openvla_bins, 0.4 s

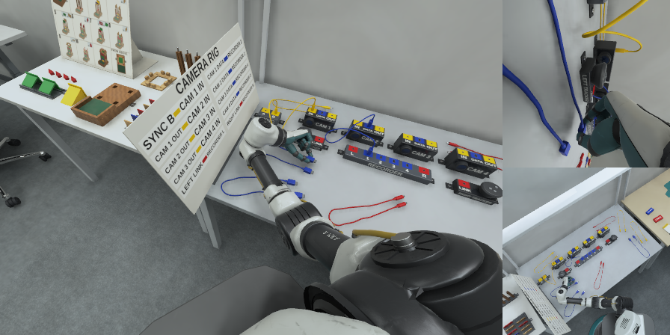R 202 -37 777, 67 70 23, 52 -67 53, 5, tips 15 32 124, 16 60 126, 7 45 63, -10 42 56, -22 42 51. Base. Head -29 50. Camera 1403, 3 -60 -80

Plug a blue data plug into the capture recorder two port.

128 127 127 128 128 128 0 128 128 128 128 128 128 128 128 128 128 128 128 128 128 129 128 128 128 128 128
